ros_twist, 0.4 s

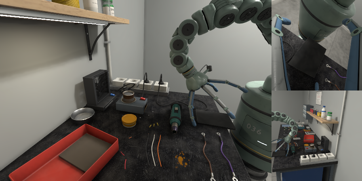R 258 -134 66, -46 47 -75, 84 51 -20, 182, tips 0 -127 171, 122 -40 175, 75 104 174, -76 105 174, -121 -39 175. Camera 827 166 386, -42 -81 -40, -89 46 -1

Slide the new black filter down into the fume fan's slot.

twist: {linear: {x: -0.029, y: 0.019, z: 0.000}, angular: {x: 0.00, y: 0.00, z: 0.00}}
gripper: {position: 0.182}
thumb: {thumb_x: 0.000, thumb_y: 0.000, thumb_z: 0.000}
index: {index_x: 0.000, index_y: 0.000, index_z: 0.000}
middle: {middle_x: 0.000, middle_y: 0.000, middle_z: 0.000}
ring: {ring_x: 0.000, ring_y: 0.000, ring_z: 0.000}
little: {little_x: -0.003, little_y: -0.001, little_z: -0.002}
